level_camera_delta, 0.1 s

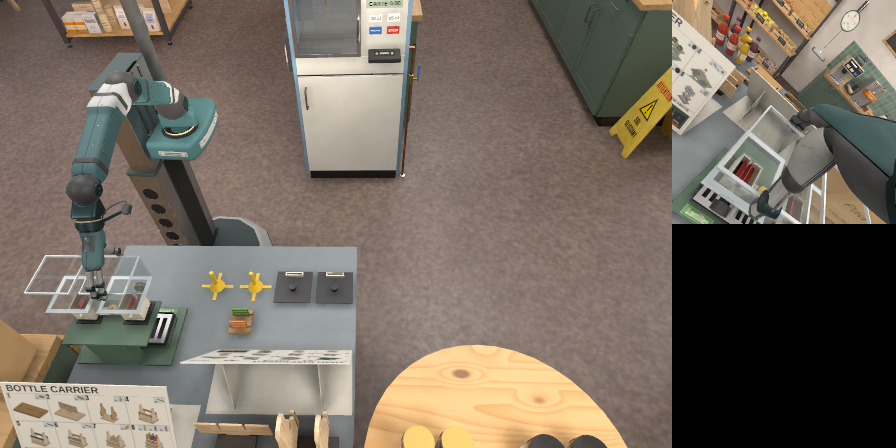R -639 953 650, 1 100 0, -3 0 -100, 96, tips 15 -19 119, 21 113 120, 5 112 123. Base. Camera 2067, -4 76 64, 100 5 0

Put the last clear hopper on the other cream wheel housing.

R501499500t502497498i500503498m500503498 B500500500
